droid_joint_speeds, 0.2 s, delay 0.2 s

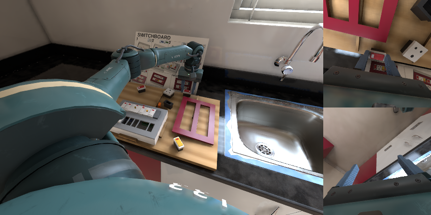R joints 116 2 84 76 66 100 99, 389 -546 301, 0 0 -100, 0 100 0, 110. L joints 81 46 -83 59 -96 88 -138, 574 388 55, 0 0 -100, -48 88 0, 44. Torso joints 386. Base. Head 47 43. Camera 85 61 469, 49 54 -69, 74 -68 0

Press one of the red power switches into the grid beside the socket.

[0.00, 0.00, 0.00, 0.00, 0.00, 0.00, 0.01, 0.00, 0.20, 0.25, 0.07, 0.43, 0.05, 0.29, 0.46, 0.70, 0.000, 0.000, 0.000, 0.00, 0.00, 0.00]
